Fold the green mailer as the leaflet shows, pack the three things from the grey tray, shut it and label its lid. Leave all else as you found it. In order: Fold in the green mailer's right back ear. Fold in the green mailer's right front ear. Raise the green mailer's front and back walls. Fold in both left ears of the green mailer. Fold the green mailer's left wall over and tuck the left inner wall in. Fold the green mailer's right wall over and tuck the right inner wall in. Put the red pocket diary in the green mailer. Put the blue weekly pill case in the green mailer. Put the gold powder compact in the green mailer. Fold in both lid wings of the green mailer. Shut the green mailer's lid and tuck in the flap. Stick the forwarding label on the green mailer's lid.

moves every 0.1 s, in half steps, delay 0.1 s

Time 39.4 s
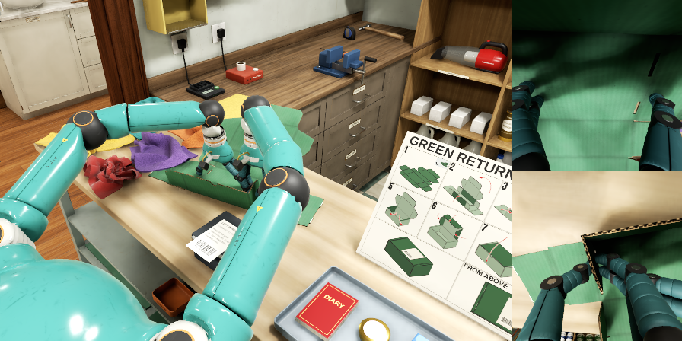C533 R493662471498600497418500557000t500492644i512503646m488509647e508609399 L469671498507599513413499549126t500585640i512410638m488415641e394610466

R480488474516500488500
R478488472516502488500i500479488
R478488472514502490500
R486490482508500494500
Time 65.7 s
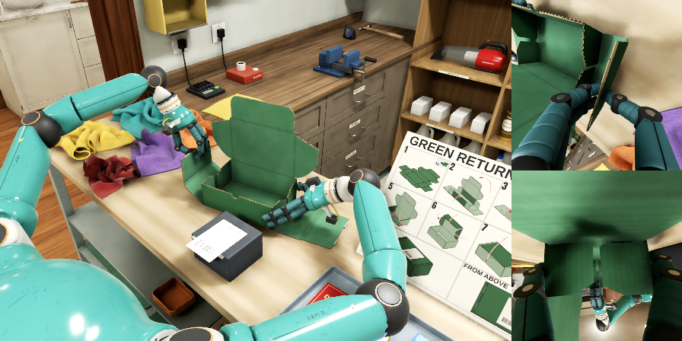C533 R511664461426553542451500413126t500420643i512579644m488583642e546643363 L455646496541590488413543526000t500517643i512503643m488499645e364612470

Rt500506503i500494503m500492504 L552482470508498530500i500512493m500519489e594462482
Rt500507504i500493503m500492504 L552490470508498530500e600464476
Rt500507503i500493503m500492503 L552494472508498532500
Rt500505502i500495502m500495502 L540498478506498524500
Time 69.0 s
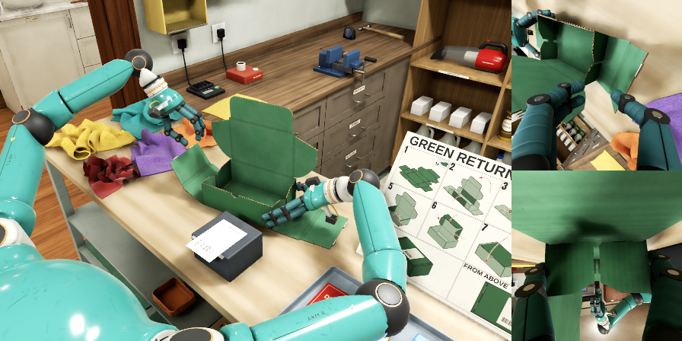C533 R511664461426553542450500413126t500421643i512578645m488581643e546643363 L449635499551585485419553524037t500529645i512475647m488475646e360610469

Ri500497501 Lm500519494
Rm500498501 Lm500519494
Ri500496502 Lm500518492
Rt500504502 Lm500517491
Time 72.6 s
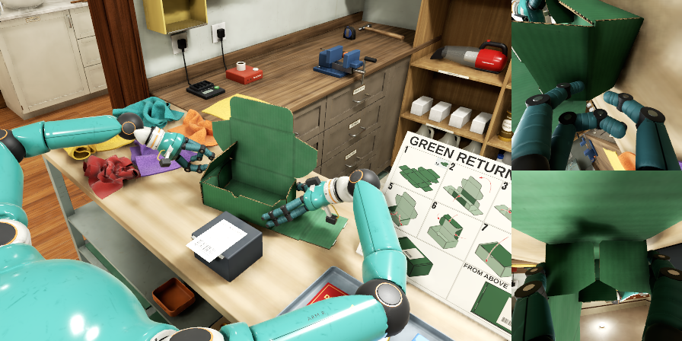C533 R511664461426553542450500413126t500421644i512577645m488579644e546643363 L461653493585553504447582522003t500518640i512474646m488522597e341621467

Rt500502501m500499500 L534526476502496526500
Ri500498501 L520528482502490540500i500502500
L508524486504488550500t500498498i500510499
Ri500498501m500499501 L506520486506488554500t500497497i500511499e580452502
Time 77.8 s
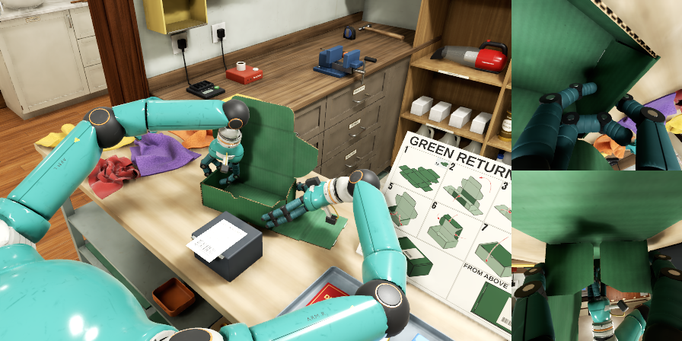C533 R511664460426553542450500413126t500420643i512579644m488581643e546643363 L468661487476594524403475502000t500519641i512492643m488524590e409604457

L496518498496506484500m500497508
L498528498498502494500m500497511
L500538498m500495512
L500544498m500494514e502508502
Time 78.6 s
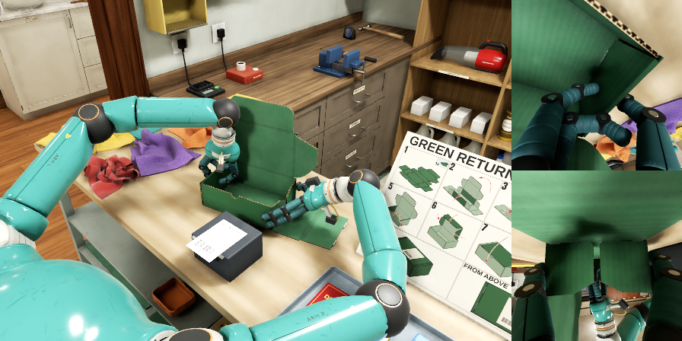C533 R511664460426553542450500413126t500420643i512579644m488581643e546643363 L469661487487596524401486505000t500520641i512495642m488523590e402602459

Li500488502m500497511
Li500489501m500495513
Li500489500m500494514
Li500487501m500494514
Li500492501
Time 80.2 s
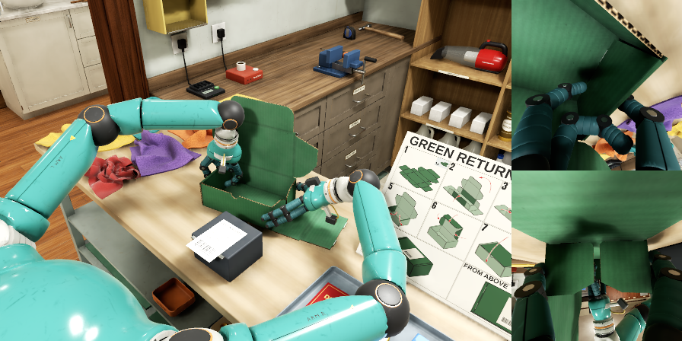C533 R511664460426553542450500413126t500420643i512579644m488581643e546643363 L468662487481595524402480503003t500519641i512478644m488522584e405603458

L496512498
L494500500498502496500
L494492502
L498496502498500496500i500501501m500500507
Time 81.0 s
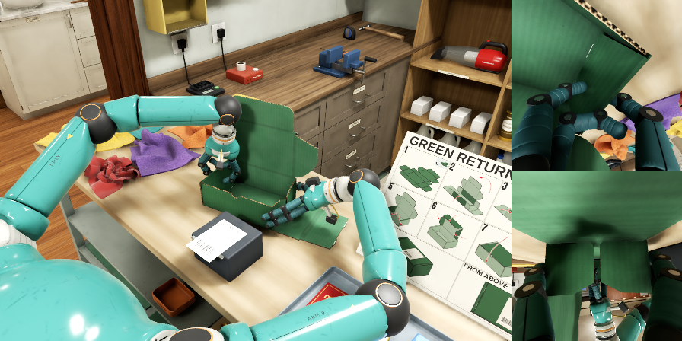C533 R511664461426553542450500413126t500420643i512579644m488581643e546643363 L467659487483596523402482504000t500516640i512478645m488522596e403602459

Li500503499m500502504
hold
L500492500
L500464500i500501500m500495499
R494500504 L496442502m500493501
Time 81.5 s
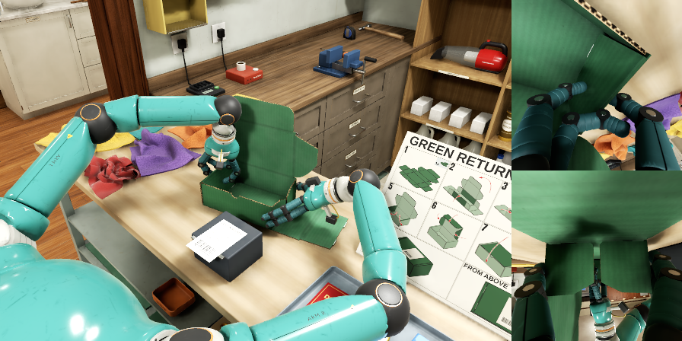C533 R511664461426553542450500413126t500420643i512579644m488581643e546643363 L467659487483596523402482504000t500516640i512478645m488526599e403602459

R482500508 L484442506i500502499m500492501e490472490
R474502512 L472452512i500503499m500495500e480472494
R470502514 L468454516i500505498m500500499
R476502512 L476462512i500505498m500503499
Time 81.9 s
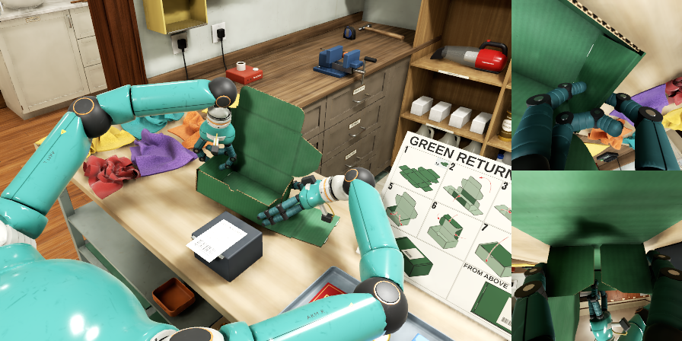C533 R508664462426553542451500413126t500420643i512577645m488582643e545643364 L464647488483596523402482504000t500515639i512478645m488518599e401597457

L488480504i500503499m500504499
Li500499502
R500500500 Li500497503
hold
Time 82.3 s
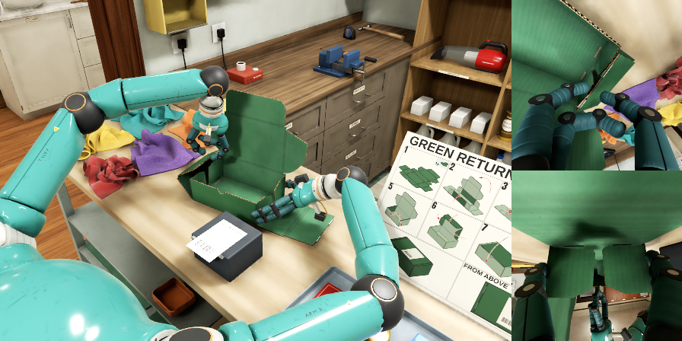C533 R504664464426553542450500413126t500420643i512577645m488583642e544644366 L461642490483596523402482504000t500513639i512481644m488521597e398595457

L506502498498512498500
L516504494492536492500i500500501
L524504492488554486500
L526504490486562484500
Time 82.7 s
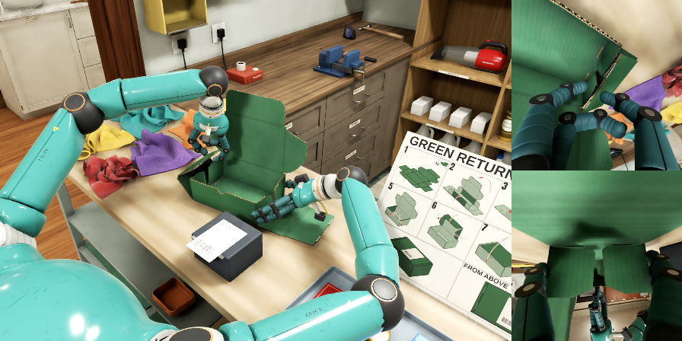C533 R504664464426553542450500413126t500420643i512577645m488583642e544644366 L463643489488597522403485516000t500513639i512479646m488522597e397595458

L526504488486562484500e472514516
L526504488486562484500e478514514
L528504490486564482500e486522516
R500500500 L528506492486562482500e494528516
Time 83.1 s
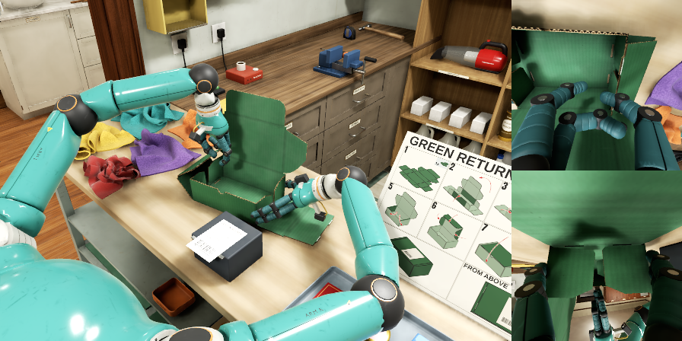C533 R504664464426553542450500413126t500420643i512577645m488583642e544644366 L469644487509599512419500559000t500513639i512479647m488522597e392598461

L528512492486562484500e502530514
L528520490486562484500
L524538492488552486500
L514564498494530492500
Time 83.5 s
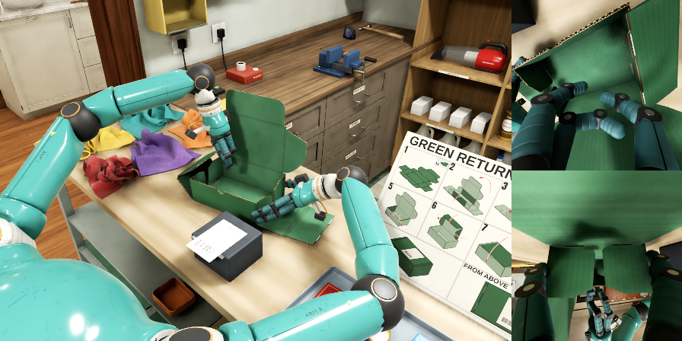C533 R504664464426553542450500413126t500420643i512577645m488583642e544644366 L475646484523597494455516588000t500513639i512479647m488522597e392605465

L506584500498512496500
L500592500e486536516
L498578500500500500500
L500552498
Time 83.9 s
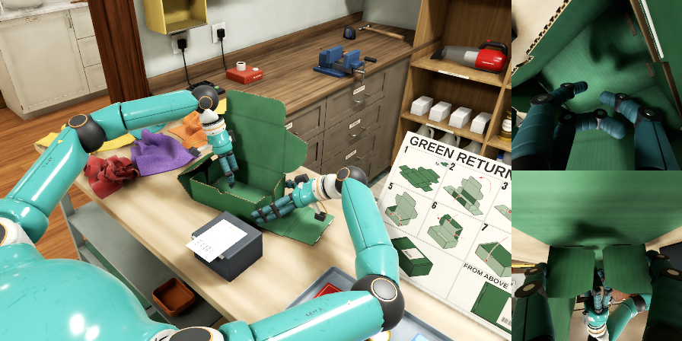C533 R504664464426553542450500413126t500420643i512577645m488583642e544644366 L477662484526596488468520593000t500513639i512479647m488522597e391614468

L500532500
L500526500
L500528500i500499501
hold
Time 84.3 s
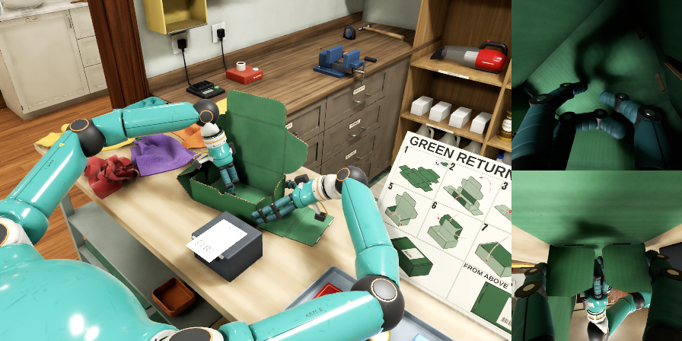C533 R504664464426553542450500413126t500420643i512577645m488583642e544644366 L477669483526596488469521593000t500513639i512479645m488522597e390617469

L498526504i500499503
Li500501503
Li500503503
Rt500502501m500497501 Li500505503
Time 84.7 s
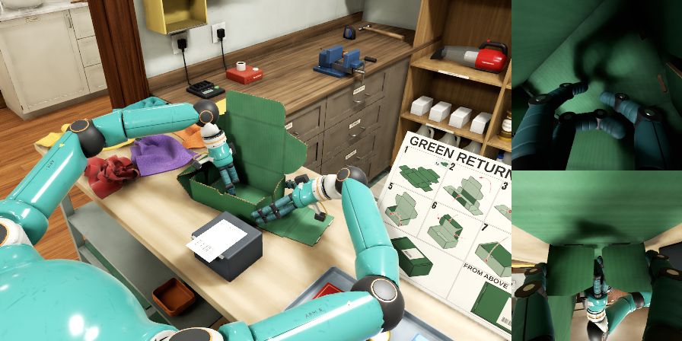C533 R504664464426553542450500413126t500420643i512576645m488583642e544644366 L477669483527596487469521593000t500513639i512480645m488522597e390618469

Rt500501500m500499500 Li500506502
Rt500499499i500502499m500501499 Li500505502
Rt500497498i500503498m500503498 L498528504i500503503
Rt500497498i500505497m500503498 Li500502503
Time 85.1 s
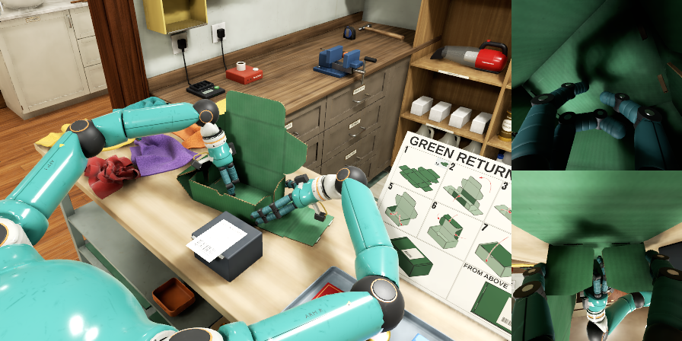C533 R504664463426553542450500413126t500418642i512577645m488585641e544644366 L477669483527595487469522592000t500513639i512481645m488522597e390618469

Rt500494496i500508494m500505496 Li500500503
Rt500495496i500508495 Li500496503
Rt500496497m500501498 Li500494503
Rm500498500 Li500491503
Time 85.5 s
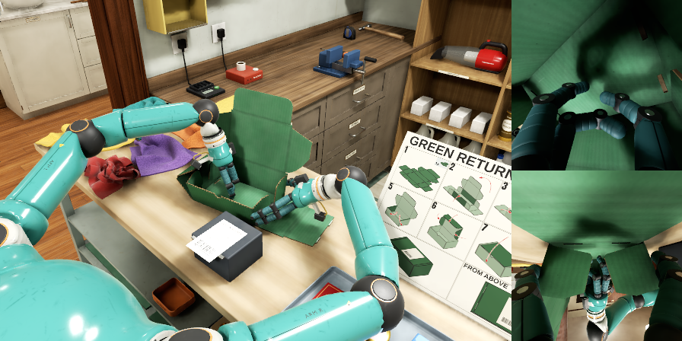C533 R504664464426553542450500413126t500411637i512584640m488592636e544644366 L477669483527595487469522592000t500513639i512481646m488522597e390618469

Rt500505503i500499501m500502498 Li500490504
Rt500510506i500495502m500500501
Rt500513507i500493503m500497502 Li500492503
R502500498498504500500i500494503 Li500493503
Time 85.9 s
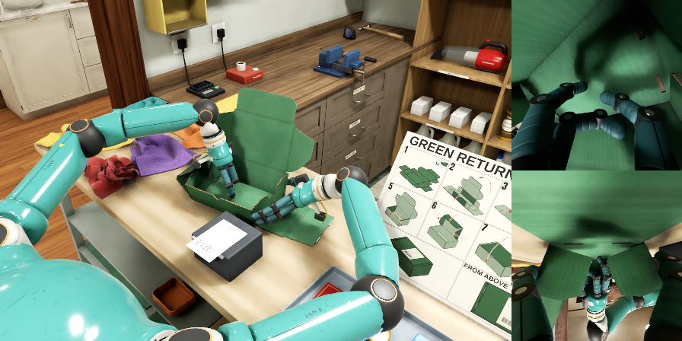C533 R504664464426553542450500413126t500411637i512585640m488594633e544644366 L477669483527595487468521592000t500513639i512479646m488522597e390618469

R504496492498512498500m500495503 Li500494503
R508492488498518496500 Li500497503
R512486486496522498500t500504502 Li500500503
R514484488496522498500t500498499i500503498m500498501e514472462 Li500502503
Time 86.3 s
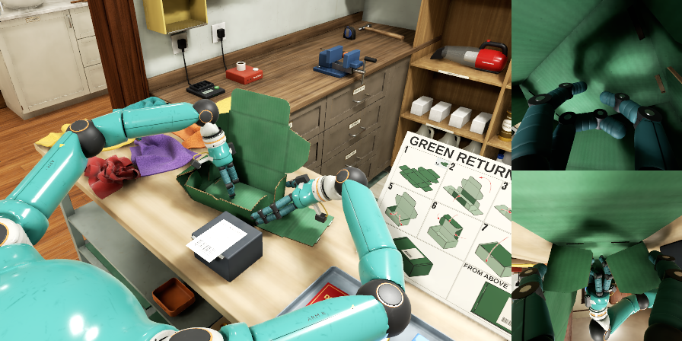C533 R506663462431554547444501417126t500419641i512579643m488592635e546642361 L477669483527595487469522592000t500513639i512478645m488522597e390618469

R516486492496522496500t500491495i500508496m500495504 Li500503503
R512488494496518498500m500494504 Li500503503
Rm500493505
R502500504m500493504 Li500501503
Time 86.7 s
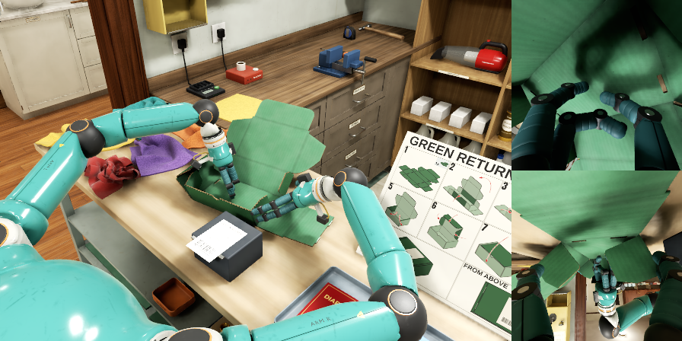C533 R509659459439557555433500426126t500414639i512585640m488591636e549637354 L477669483527595487469522592000t500513639i512481646m488522597e390618469

Li500499503
Rm500494504 Li500496503
R500502504500502500500m500493504 Li500494503
R498494494498510498500t500507505i500491506m500489507 Li500493504
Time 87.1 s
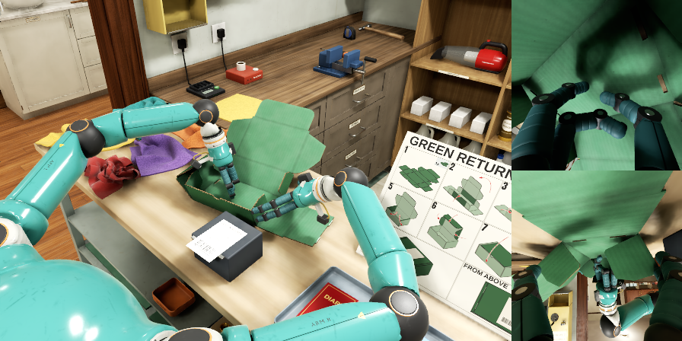C533 R509659459439557556432500426126t500412637i512587639m488589638e549637354 L477669483527595487469522592000t500513639i512481646m488522597e390618469

R490480474494522496500t500511507i500487508m500485509 Li500492504
R482466456492532494500t500511507i500486506m500485507
R480460450490538492500t500511504i500486503m500485504
R494468456484538500500t500509502i500489501m500488501
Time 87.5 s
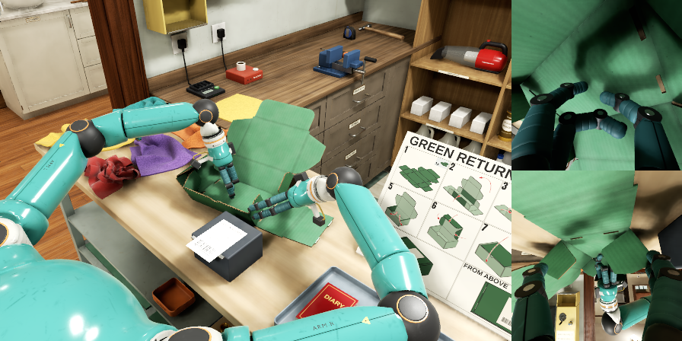C533 R507655454449560561423500436126t500421643i512576645m488577645e550631346 L477669483527595487469522592000t500513639i512479646m488522597e390618469

R520484476472534514500i500487500m500487500e496464484 Li500494503
R540496492462532526500t500503500i500488500m500487500 Li500495503
R546498500460532530500t500505500i500488500m500487500
R546498498462532532500t500510500i500488500m500487500 Li500497503
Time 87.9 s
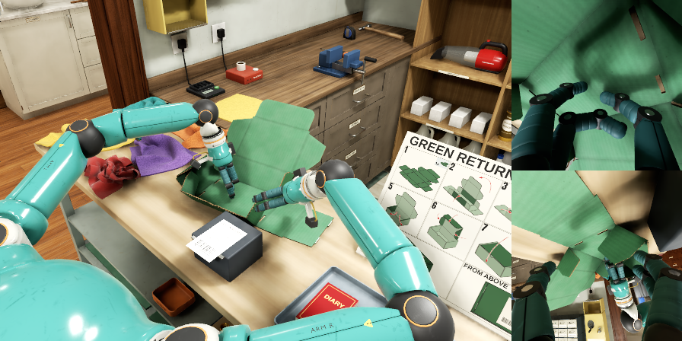C533 R510650447460569561410484459112t500430646i512559647m488560646e550623341 L477669483527595487469522592000t500513639i512479646m488522597e390618469

R546498498462532530500t500511500i500488500m500487500 Li500499503
R546498498462532530500t500510500i500488500m500487500 Li500500503
R544498500462532530500t500509499i500488500m500487500 Li500501503
R544500500462532530500t500509499i500488500m500488500 Li500501503
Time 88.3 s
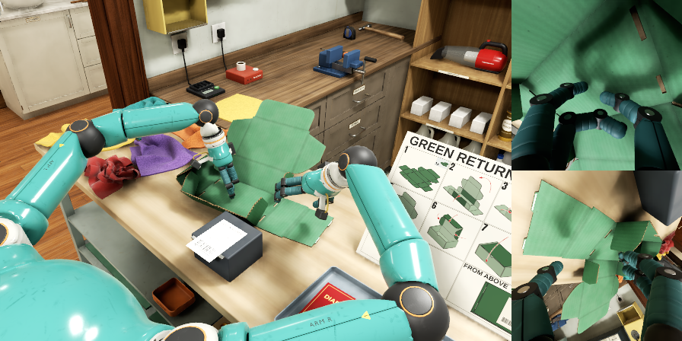C533 R520649446457575551411455489086t500442646i512545646m488544646e549622344 L477669483527595487469522592000t500513639i512480645m488522597e390618469

R544500498462532528500t500510500i500488500m500488500e494494524
R546500498462532530500t500511500i500488500m500489500e492488526
R546500500462532530500t500511500i500495500m500495500e492494534 Li500499503
R542508498470536526500t500510500i500495500m500496500e498502510 Li500498503
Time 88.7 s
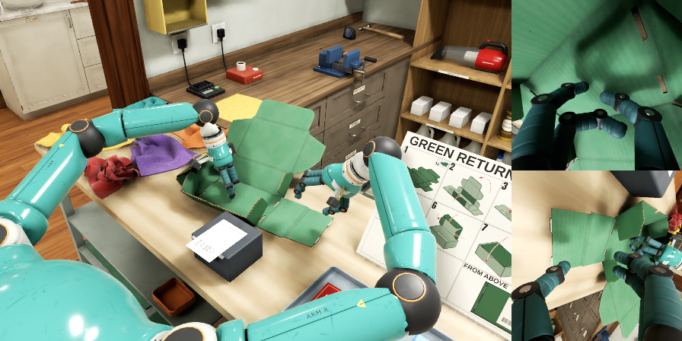C533 R529649445450577540425438525060t500454645i512531647m488530646e548621350 L477669483527595487469522593000t500513639i512481645m488522597e390618469

R534532492486546516500t500512500i500497500 Li500497503
R524554488500546508500t500512500m500498500 Li500497503
R512562494504530504500t500502500i500497500m500497500 Li500496503
R504558500502514502500t500509498i500491498m500491498
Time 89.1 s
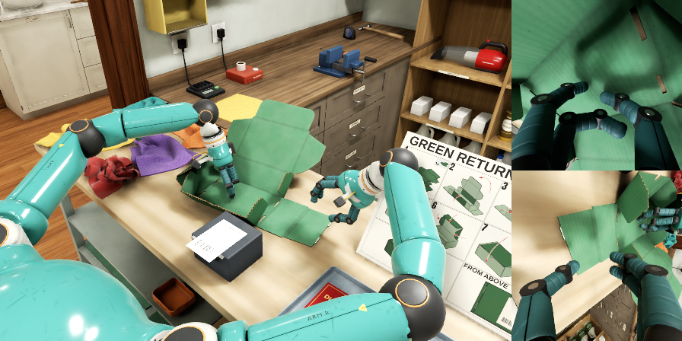C533 R536655443453575546446434552041t500468645i512526647m488526646e549623344 L477669483527595487469522592000t500513639i512480646m488522597e390618469

R500544504500506500500t500502500i500499500m500500501
R502530504t500509498i500495499m500496499
R502524502t500501501i500504501m500504501
R500520502t500500501 Li500497503
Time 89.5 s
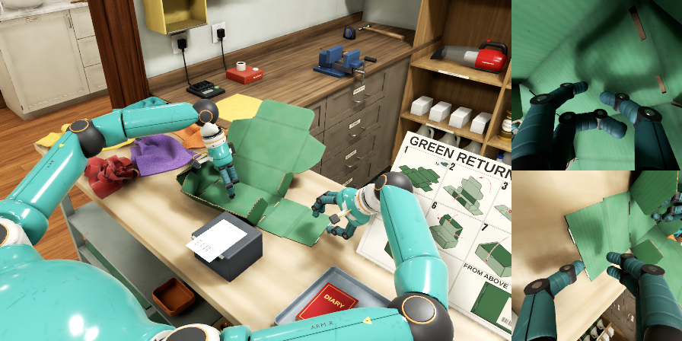C533 R536664443455574550451433556032t500474645i512522646m488522646e550625340 L477669483527595487469522592000t500513639i512480646m488522597e390618469

hold
Li500498503
Rt500497501
Rt500496501 Li500499503
R502492504t500488501i500507500m500507500
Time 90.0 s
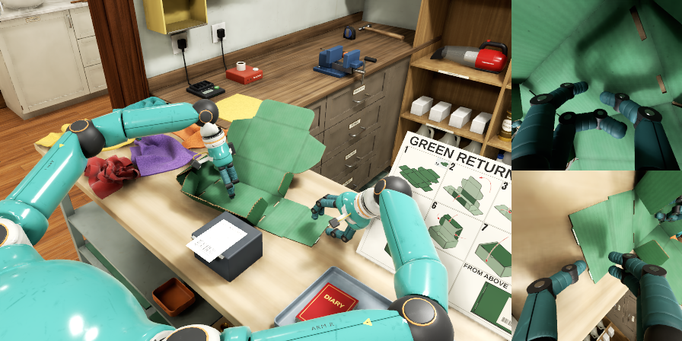C533 R536666443456574550451433555032t500476645i512525647m488525647e550626340 L477669483527595487469522592000t500513639i512480645m488522597e390618469

R502464502t500477500i500516500m500516500e496480502 Li500499503
R488442504500492496500t500469499i500523500m500523500
R458436508504476484500t500474499i500526500m500526500 Li500499503
R444446512512456474500t500485500i500519500m500519500
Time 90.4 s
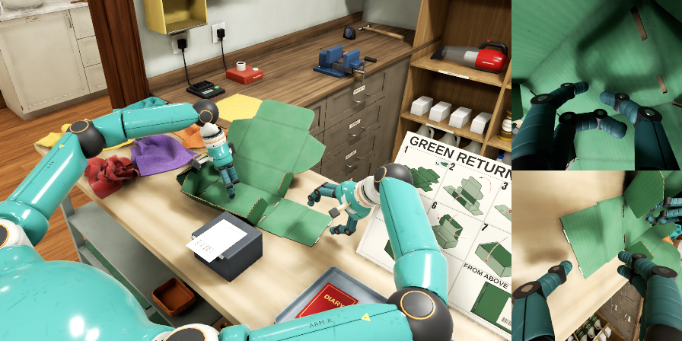C533 R534657443455575549447434553076t500450645i512543647m488543647e550623341 L477669483527595487469522592000t500513639i512480645m488522597e390618469

R454464510526438464500t500495500
R472478508538428460500 Li500498503
R480486506542426460500e500504510
R486490506544426460500e500502506
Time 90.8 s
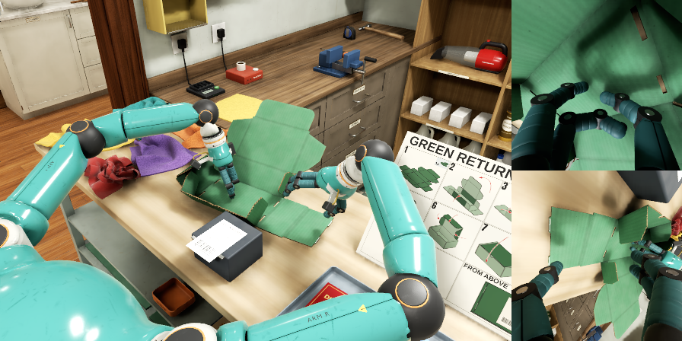C533 R525650445455578544415447507099t500441645i512557647m488557647e549621346 L477669483527595487469522592000t500513639i512480645m488522597e390618469

R486492506544426460500e500506508 Li500497503
R488494506544426460500e500508506
R488490506544426462500
R490492504536440470500
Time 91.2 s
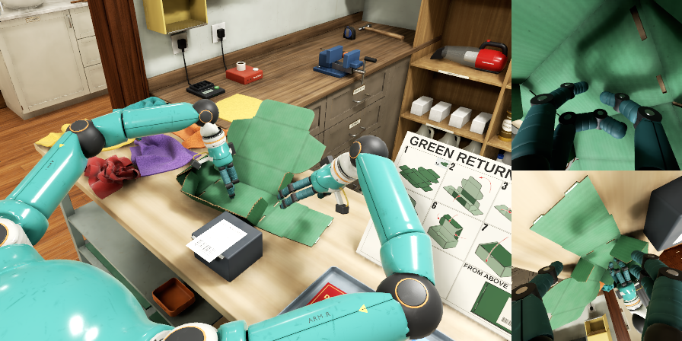C533 R522647445454577544418481446099t500441645i512557647m488557647e549623348 L477669483527595487469522592000t500513639i512480646m488522597e390618469

R496498504518468484500
hold
hold
hold
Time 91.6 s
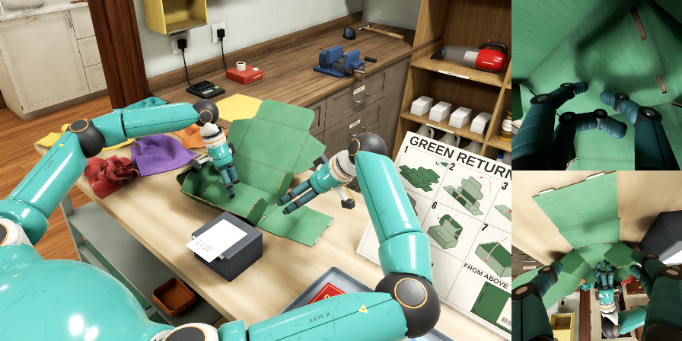C533 R521646446453577544430497429099t500441645i512557647m488557647e549624349 L477669483527595487469522592000t500513639i512480645m488522597e390618469

hold
R502502502500500500500
R502504502
hold
R502504504
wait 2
R502502502t500496500i500504499m500504499
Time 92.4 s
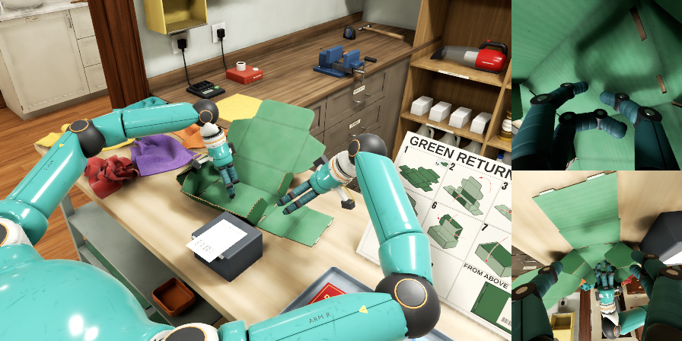C533 R521647446453577544430497429099t500441645i512557647m488557647e549624349 L477669483527595487469522592000t500513639i512480645m488522597e390618469

Rt500488500i500513499m500513499
Rt500482499i500517498m500517498
Rt500479494i500525492m500525492
Rt500478489i500527487m500527487
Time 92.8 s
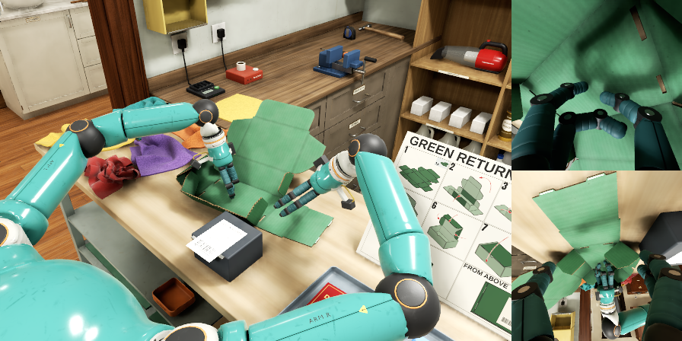C533 R521647446453577544430497429126t500426645i512572646m488572646e549624349 L477669483527595487469522592000t500513639i512480645m488522597e390618469

Rt500476483i500527484m500527484 Li500498503
Rt500481485
hold
Rt500496496
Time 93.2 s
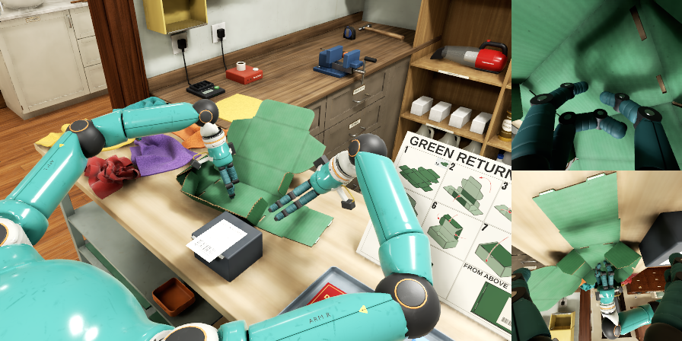C533 R521647446453577544430497429126t500400628i512600630m488601630e549624349 L477669483527595487469522592000t500513639i512480645m488522597e390618469

R500506504
R492532512500500502500
R482562522502500504500
R476580526502498504500
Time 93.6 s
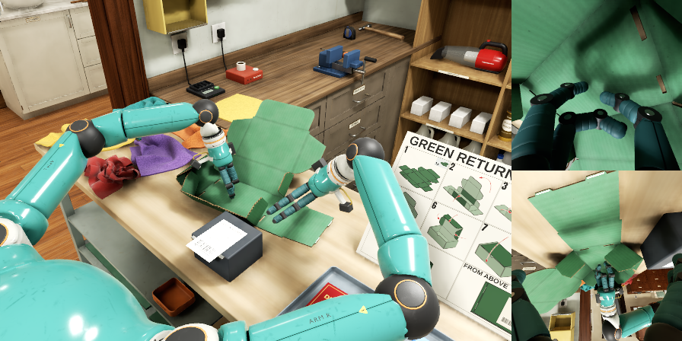C533 R519651447452576544430497429126t500398626i512602629m488602629e549625349 L477669483527595487469522592000t500513639i512480645m488522597e390618469

R474580528502498504500e500526516
R470574532e498528518
R464568534e494526530
R460548532
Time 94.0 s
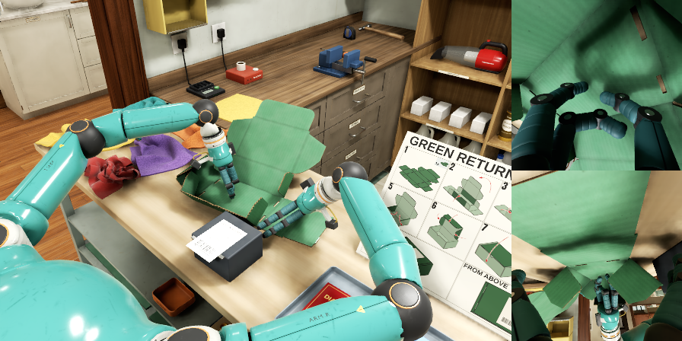C533 R513667453450574544431496428126t500398626i512602629m488602629e549632353 L477669483527595487469522592000t500513639i512480645m488522597e390618469

R462518530
R462510526
R464504530500500502500
R480502530502498502500
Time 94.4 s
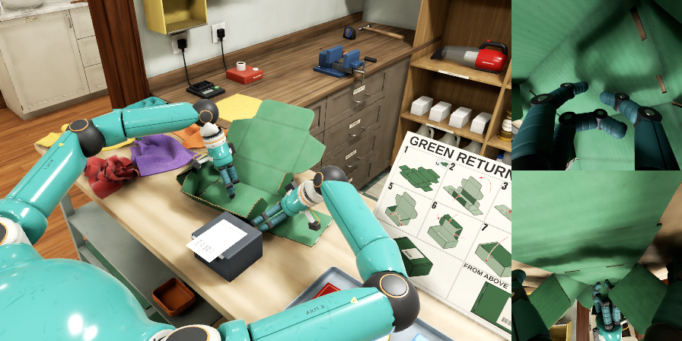C533 R504672459450574544431496428126t500398626i512602629m488602629e547635359 L477669483527595487469522592000t500513639i512480646m488522597e390617469

R500500532502498504500
R508500534502498504500
R508502536502498502500 Li500496503
R502502530502494502500m500498502
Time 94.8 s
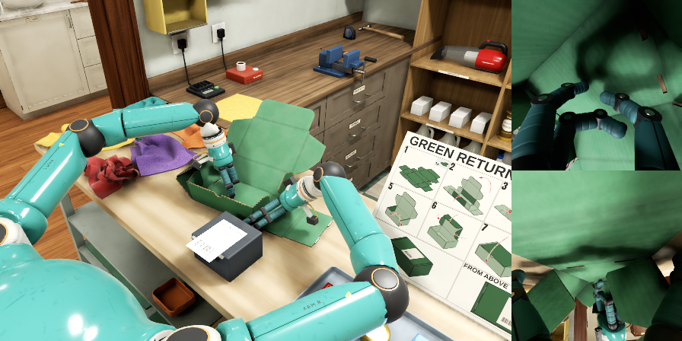C533 R504671464446572544434496425126t500398626i512602629m488604627e545637365 L477669483527596487469521593000t500513639i512481645m488522597e390617469

R494504526502488504500 Li500495503
R490504522502486504500m500496503
R488504520502488504500m500495504e486504530
R488496514504494504500m500495504e494502514
